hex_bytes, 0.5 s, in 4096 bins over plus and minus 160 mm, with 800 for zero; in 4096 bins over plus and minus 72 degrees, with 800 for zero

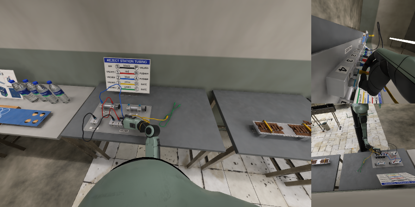R -195 659 443, -25 47 85, -97 -14 -21, 0, tips 20 42 128, 25 68 130, 8 53 79, -13 50 71. Base. Head -15 48. Camera 737, 0 74 67, 100 0 0

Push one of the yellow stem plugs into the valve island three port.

7CE80E6DC8098737FAE677F477F8317E288B82E8007F485D8017F287C800800800800800
